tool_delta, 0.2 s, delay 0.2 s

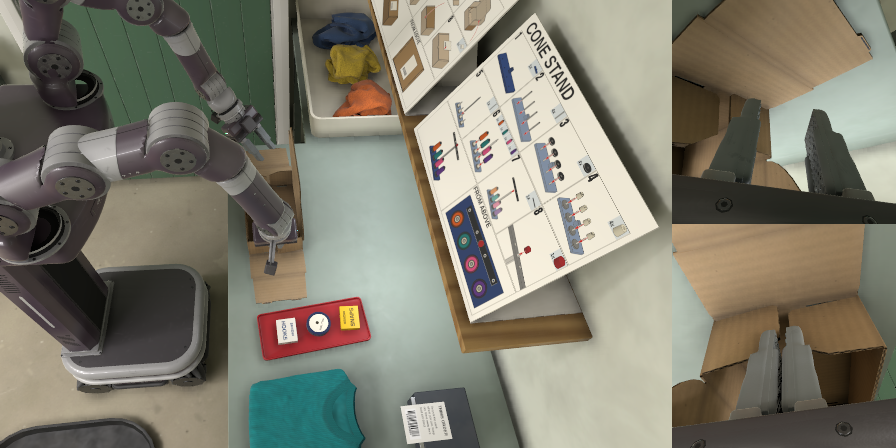R -72 1016 610, -3 95 31, -99 2 -14, 7. L -123 1011 896, 58 78 -24, 60 -21 77, 37. Base. Camera 1075, 6 83 55, 100 -7 0

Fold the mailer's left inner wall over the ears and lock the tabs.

R501501509499501500504 L507522500478506548517 B500500500
